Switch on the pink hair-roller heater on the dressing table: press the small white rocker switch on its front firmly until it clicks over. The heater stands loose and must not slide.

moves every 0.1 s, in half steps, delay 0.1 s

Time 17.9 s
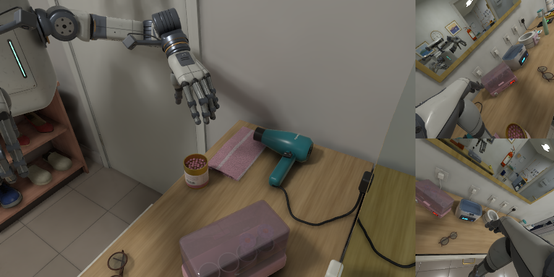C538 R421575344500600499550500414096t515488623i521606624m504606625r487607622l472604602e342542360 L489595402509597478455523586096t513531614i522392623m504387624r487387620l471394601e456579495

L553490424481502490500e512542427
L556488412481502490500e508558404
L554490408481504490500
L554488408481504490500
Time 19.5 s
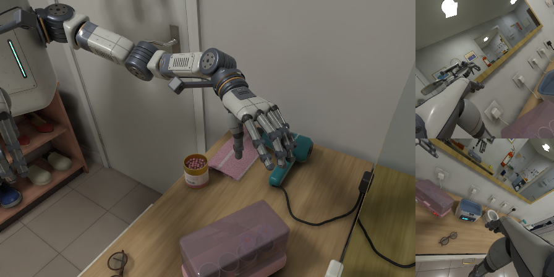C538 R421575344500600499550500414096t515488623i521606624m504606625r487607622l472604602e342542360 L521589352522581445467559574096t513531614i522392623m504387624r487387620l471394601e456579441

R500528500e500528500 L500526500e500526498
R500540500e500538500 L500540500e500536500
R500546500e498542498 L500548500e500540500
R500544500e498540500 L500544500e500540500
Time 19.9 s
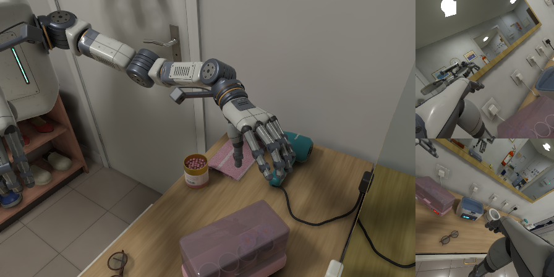C538 R421582344500600500550500414096t515488623i521606624m504606625r487607622l472604602e342548359 L521596352522581446466559574096t513531614i522392623m504387624r487387620l471394601e456584441

R500538500e500538500 L500538498e500538498
R500536500e500538500 L500536500e500538498
R500536500e500536500 L500536500e500536500
R500536500e500536500 L500536500e500536500
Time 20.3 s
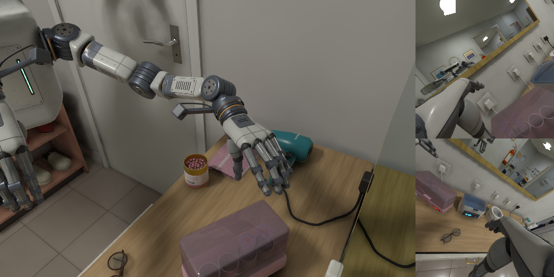C538 R421591344500600499550500414096t515488623i521606624m504606625r487607622l472604602e342557359 L521605352522581446466559574096t513531614i522392623m504387624r487387620l471394601e456593441

R500534500e500536500 L500534500e500536500
R500536500e500536500 L498536500e500536500
R500532500e500532500 L500532500e500532500
R500532500e500532500 L500532500e500532500
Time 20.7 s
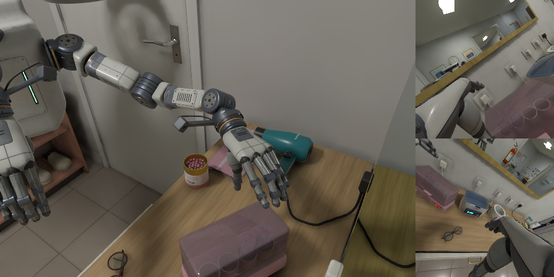C538 R421599344500600499550500414096t515488623i521606624m504606625r487607622l472604602e342564359 L521613352522581446466559574096t513531614i522392623m504387624r487387620l471394601e456601441

R500530500e500532502 L500530500e502532500
R500536500e500536500 L500536500e500536500
R500536500e500536500 L500534500e500534498
R500526500e500530502 L500526500e502530498
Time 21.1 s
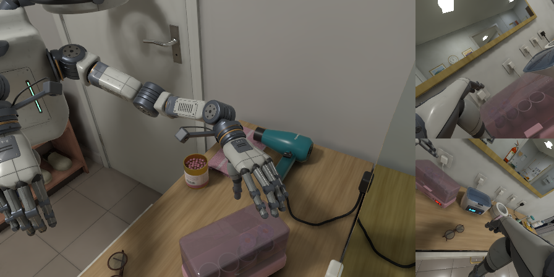C538 R421606344500600499550500414096t515488623i521606624m504606625r487607622l472604602e342572359 L521620352522581445466559574096t513531614i522392623m504387624r487387620l471394601e456608441

Re502518504 L500510500e502518500
R500500500
R500500500
hold
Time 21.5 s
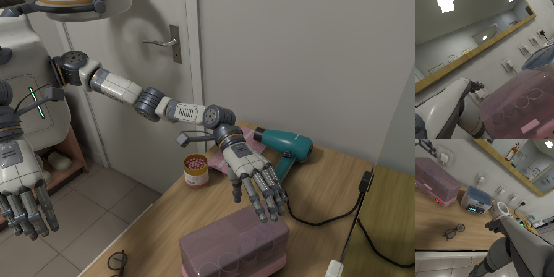C538 R421608344500600499550500414096t515488623i521606624m504606625r487607622l472604602e342576360 L521622352522581445467559574096t513531614i522392623m504387624r487387620l471394601e456613441

hold
L506516504490498495500
L509530507483496490500
L508540503479498490500
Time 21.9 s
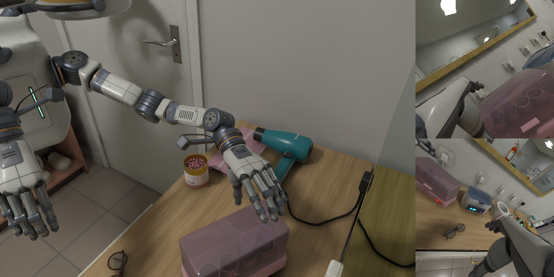C538 R421608344500600499550500414096t515488623i521606624m504606625r487607622l472604602e342576360 L521623352523579443467561572096t513531614i522392623m504387624r487387620l471394601e456615442

L504544498479500490500
L502546498485498491500
L502540498492498495500
L500534498
